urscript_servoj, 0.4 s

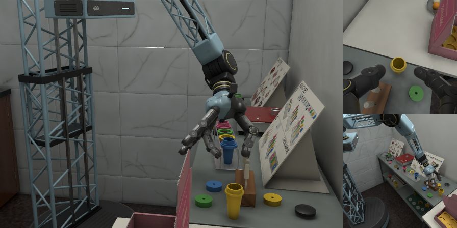R joints 36 79 29 85 54 -53 46, 834 -365 169, 37 -63 -69, -85 -52 2, 52, tips 0 -39 176, 30 122 159, 0 37 178, -30 125 157. Torso joints 836. Camera 1111 -1269 527, -43 86 -27, 89 45 0
servoj([0.6251, 1.3788, 0.5012, 1.4792, 0.9417, -0.9219, 0.7951])
rq_move(168)
set_thumb([0.000, -0.039, 0.176])
set_index([0.030, 0.122, 0.159])
set_middle([0.000, 0.037, 0.178])
set_ring([-0.030, 0.125, 0.157])
set_torso([0.836])

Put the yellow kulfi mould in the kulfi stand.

servoj([0.6130, 1.4688, 0.4846, 1.3074, 1.0054, -0.8995, 0.7462])
rq_move(167)
set_index([0.030, 0.126, 0.156])
set_ring([-0.030, 0.124, 0.156])
